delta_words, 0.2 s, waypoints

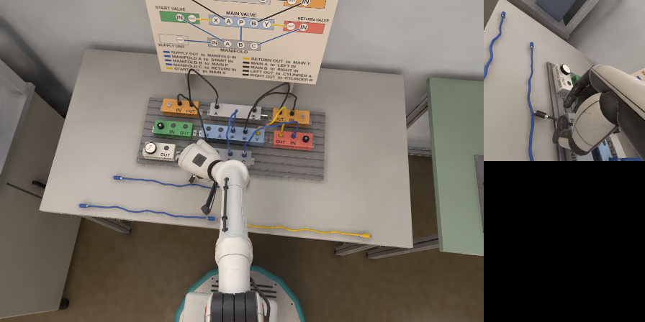R -162 1163 369, -6 98 17, -82 -15 56, 8, tips 24 46 154, 25 88 157, 9 61 105, -14 57 94, -30 55 85. Base. Camera 1230, 0 95 32, 100 0 0

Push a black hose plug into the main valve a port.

R left 8 down 16 near 7 tipnear 1t499500500i500500500m500501500r500500500l500500500
